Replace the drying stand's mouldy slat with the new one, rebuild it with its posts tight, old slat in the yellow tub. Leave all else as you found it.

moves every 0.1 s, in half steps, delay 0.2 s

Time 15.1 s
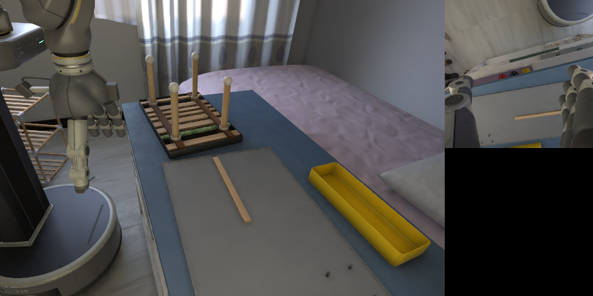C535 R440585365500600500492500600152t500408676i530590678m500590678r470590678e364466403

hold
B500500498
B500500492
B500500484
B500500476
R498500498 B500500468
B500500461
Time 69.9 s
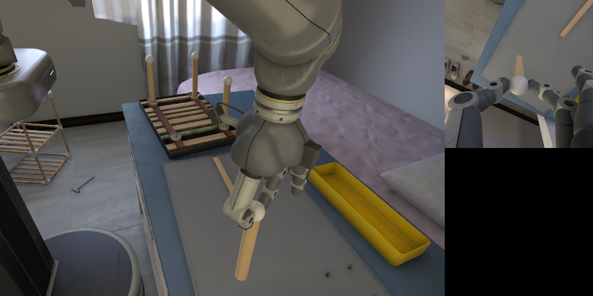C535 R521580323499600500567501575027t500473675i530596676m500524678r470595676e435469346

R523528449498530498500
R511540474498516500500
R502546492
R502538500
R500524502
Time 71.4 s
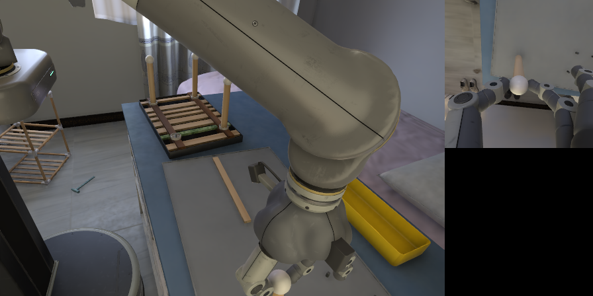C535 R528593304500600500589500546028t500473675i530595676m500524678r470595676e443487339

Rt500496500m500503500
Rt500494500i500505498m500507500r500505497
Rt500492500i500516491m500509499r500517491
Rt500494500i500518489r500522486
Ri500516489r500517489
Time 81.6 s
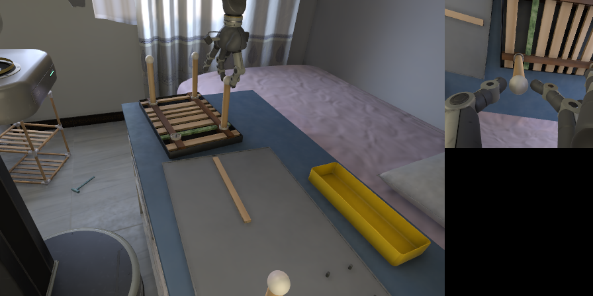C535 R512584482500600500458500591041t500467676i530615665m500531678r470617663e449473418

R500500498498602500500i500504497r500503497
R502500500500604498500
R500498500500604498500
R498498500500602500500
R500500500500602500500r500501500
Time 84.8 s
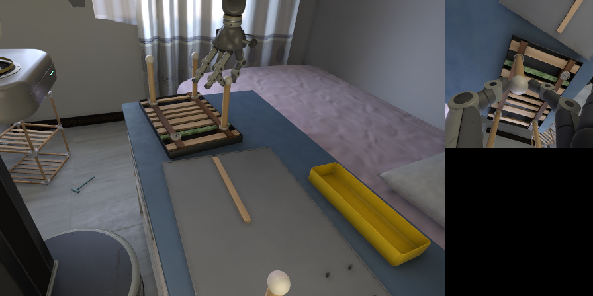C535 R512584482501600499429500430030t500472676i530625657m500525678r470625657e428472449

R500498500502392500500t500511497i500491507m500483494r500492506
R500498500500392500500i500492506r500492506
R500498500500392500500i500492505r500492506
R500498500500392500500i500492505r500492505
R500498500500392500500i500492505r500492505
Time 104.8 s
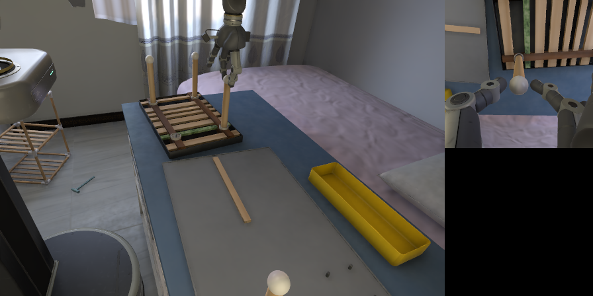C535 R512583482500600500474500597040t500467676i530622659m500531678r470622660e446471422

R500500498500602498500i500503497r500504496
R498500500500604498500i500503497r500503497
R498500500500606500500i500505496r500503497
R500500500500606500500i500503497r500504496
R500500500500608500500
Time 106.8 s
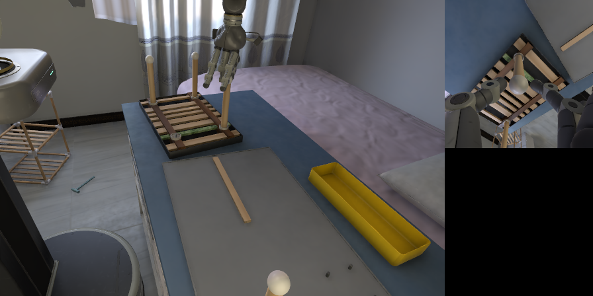C535 R512583482500600500463500407040t500467676i530624657m500531678r470619662e428472450

Rt500505500m500494500
R500500500500498498500
Rt500505500m500494500
R500498500t500505500m500494500
Rt500501500m500499500
Rt500504498i500499501m500493497r500505496
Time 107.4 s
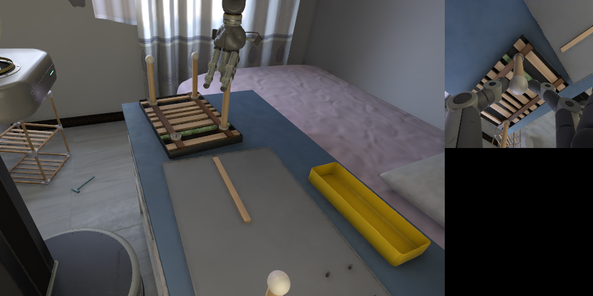C535 R512583482501600500464500407030t500471676i530624657m500525679r470619662e428472450

R500500500500476500500t500509497i500495504m500486495r500501499
R500500500500432502500t500512496i500492507m500481493r500496503
R500498500500404502500i500493506m500482494r500492506
R500498500502396500500i500492506r500494505
R500498500502394500500i500491506r500497502
R500498500500394500500t500511497i500493505r500499501
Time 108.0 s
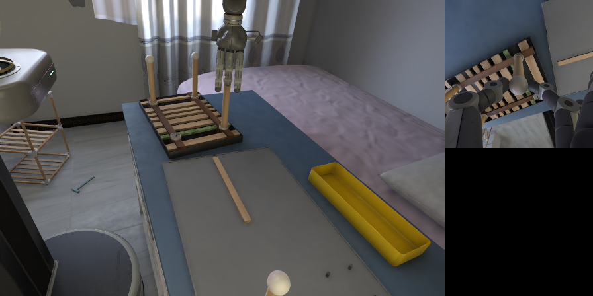C535 R512583482500600499506499400027t500473676i530618663m500523678r470613667e430471446

R500498500500394500500i500492505
R498498500500394500500i500492505r500497502
R498498500500394500500
R500498500500394502500
R500498500500394502500i500497501
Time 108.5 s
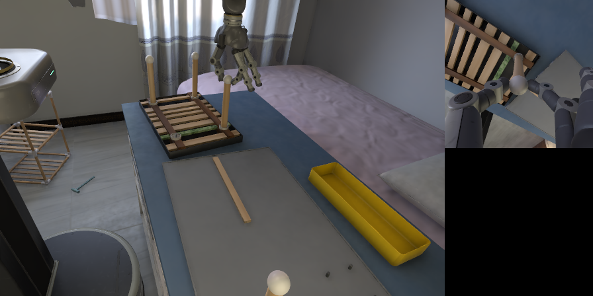C535 R512583482500600500589500453027t500473676i530605672m500524678r470609670e435469438

R500498500500396500500
R498498498500394500500i500497501
R498498498500394500500i500496502
R500498500500396500500i500495502
R500498500500396500500
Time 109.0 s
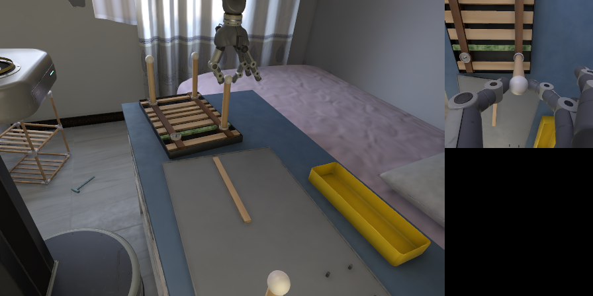C535 R512583482500600500591500542027t500473676i530600674m500524678r470607671e439469431

R500498498500394500500
R500498498500394500500
R500498500498394500500
R500498500498394500500
R498498500500396502500
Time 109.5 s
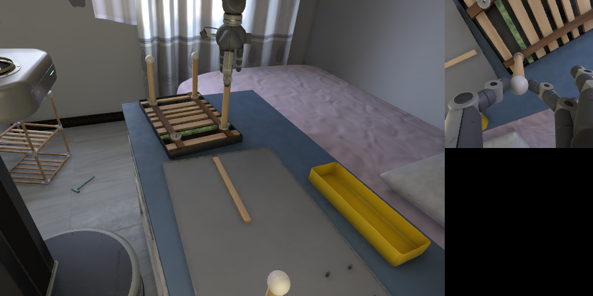C535 R512583482500600500512500599027t500473676i530595676m500524678r470607671e444470424

R500500498500398502500
R500500498500400500500
R500500500500400500500
R500498500500416500500
R500496500500454500500
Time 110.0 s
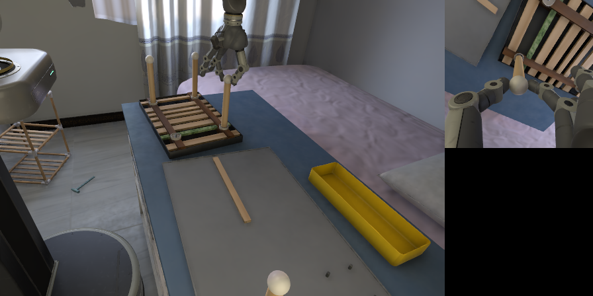C535 R512583482500600500423500563027t500473676i530595676m500524678r470607671e448472419

R500494500
hold
hold
hold
R500486500
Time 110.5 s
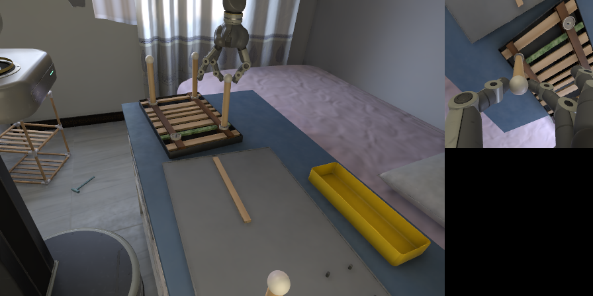C535 R512582482500600500402500519027t500473676i530595676m500524678r470607671e449473417

R498470498
R498452490500504500500
R499444474500512500500
R499458446500522500500
R500482420500532500500
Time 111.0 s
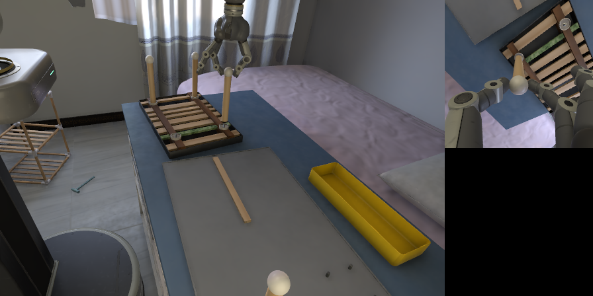C535 R512574480500600500402500522027t500473676i530595676m500524678r470607671e447470416

R500498398500542500500
R498504388500548502500
R497506384500548502500
R497508384500548500500e475474447
R497508382500548500500
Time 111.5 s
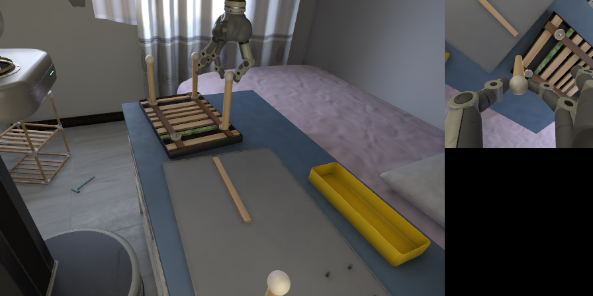C535 R511571455500600500417500556027t500473676i530595676m500524678r470607671e440459404

R497508382500548500500
R499508384498548502500
R499508384498548502500
R499508384500548500500
R497506382500548500500
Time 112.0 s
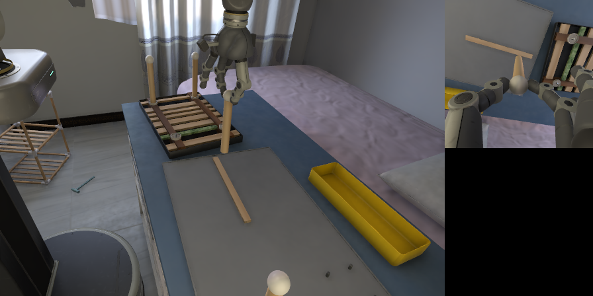C535 R511573426500600500447500585027t500473676i530595676m500524678r470607671e433453391

R499506384498548500500
R499508384498548500500
R499508384500548500500
R497508382500548500500
R497508384498548500500
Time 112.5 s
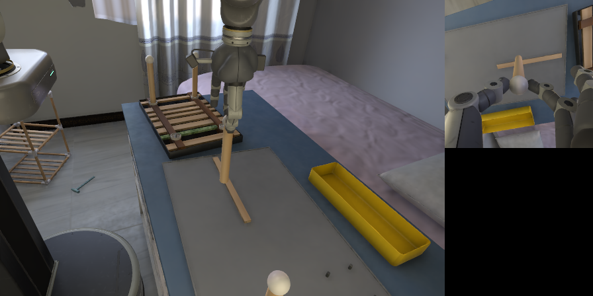C535 R510576393500600500491500600027t500473676i530595676m500524678r470607671e429451382

R499508386498548500500
R499506384500548500500
R497508382500548500500
R499508382498548500500
R499508386498548500500
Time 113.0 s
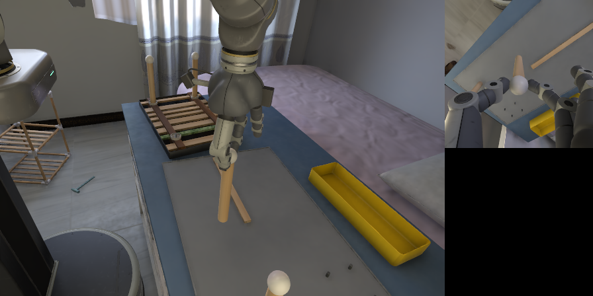C535 R510578358500600500541500591027t500473676i530595676m500524678r470607671e429452373

R499506386500546500500
R497508384500546500500
R496508390500544500500
R498510404498540500500
R500520432498530498500
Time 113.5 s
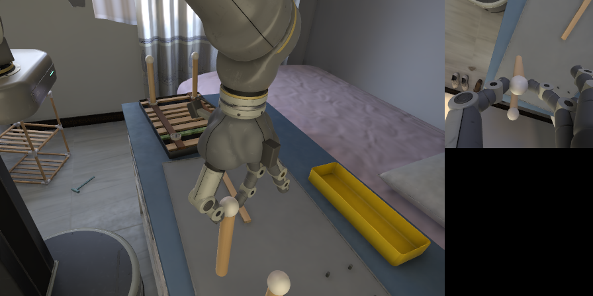C535 R509580329500600500575500567027t500473676i530595676m500524678r470607671e433459363

R499534460498518498500
R498542480498508500500
R500542494
R500532502
R500520502
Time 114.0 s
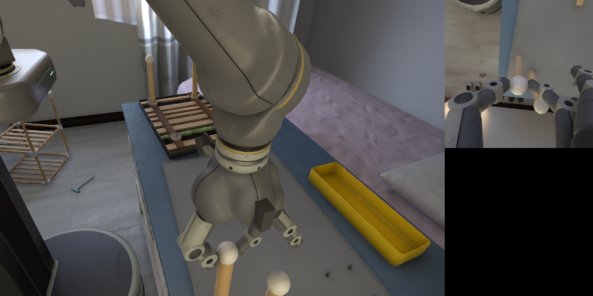C535 R509589312500600500589501546027t500473676i530595676m500524678r470607671e437466356

R500510502
hold
hold
hold
Rt500506498m500491497
Rt500501500m500499500
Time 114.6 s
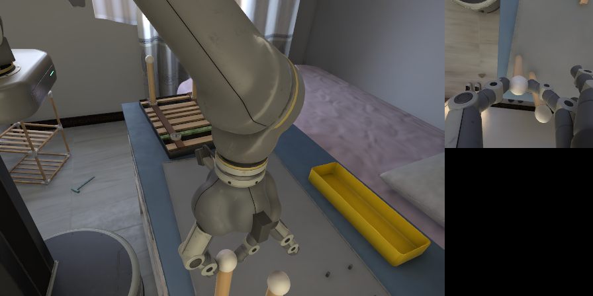C535 R509593312500600499589501547027t500473676i530595676m500524678r470607671e439468355

Rt500498500m500501500
Rt500497500m500502500
Rt500496500m500503500
Rt500492500i500509496m500509500r500505497
Rt500492500i500517491m500509500r500510493
Rt500495500i500517490r500513490
Ri500516489r500511491
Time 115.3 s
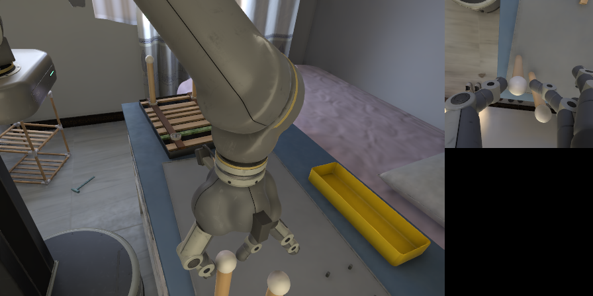C535 R509593312500600499588500547041t500466676i530600674m500531679r470609670e439468355

R500498500t500496500i500514490m500504500r500508493
R500492500i500510492r500508493
R500482500i500506495r500505496
R500466500r500505496
R498452504502500500500
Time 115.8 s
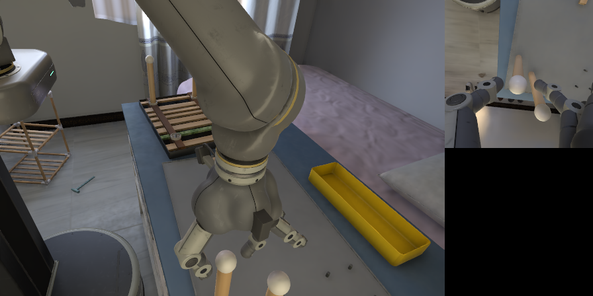C535 R509591312500600499588500547054t500460676i530622659m500538679r470621661e439468355

R494438518502504500500
R485434538500512500500r500502498
R474452571500522500500
R466476599500532500500
R459490615500538502500r500503497
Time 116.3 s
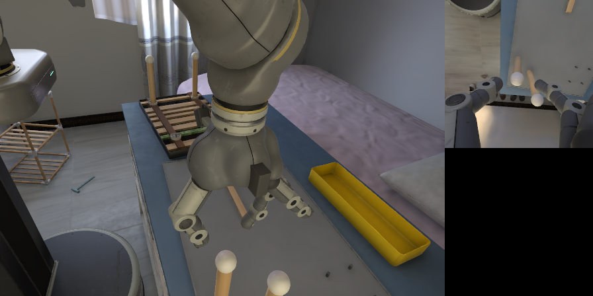C535 R507577318501600500591500541055t500460676i530624657m500538678r470623659e433460360

R457494621500540502500
R455494625502540500500
R455494625502540500500
R455494623502540502500
R457494623500540502500
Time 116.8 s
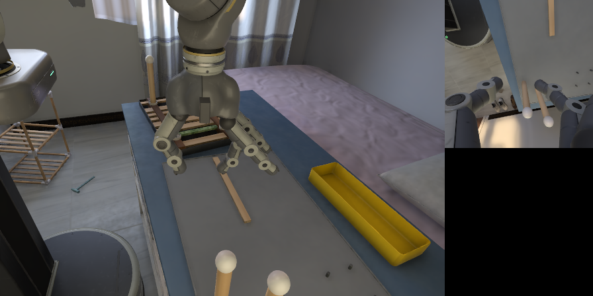C535 R495574351501600500600499505055t500460676i530624657m500538678r470622659e422447378

R457494623500540502500
R455494625502540502500
R457492623502540500500
R457492623502540500500
R455494625502540502500
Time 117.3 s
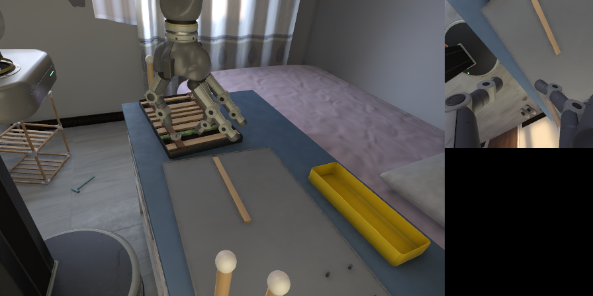C535 R483573385500600499594499467055t500460676i530624657m500538678r470622659e409439392

R455494625502540502500
R457494623502540500500
R457494621500540500500
R457494623502540500500
R457494625502540500500
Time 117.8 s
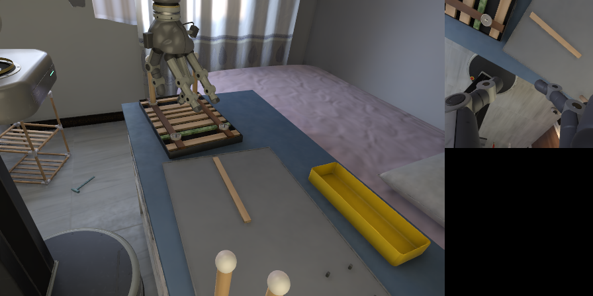C535 R471571419501600499575499434055t500460676i530624657m500538678r470622659e399436400

R455494623502540502500
R455494623502542502500
R457494623502540500500
R457494623502540500500
R455494625502540500500
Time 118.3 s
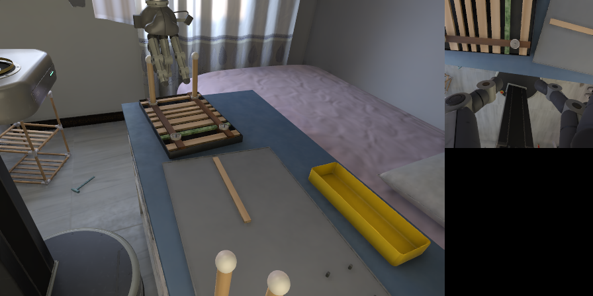C535 R460569450500600499548499412055t500460676i530624657m500538678r470622659e397437408

R457494623502540500500
R457494623502540500500
R455494623502540500500
R455494623502540500500
R457494623502540500500
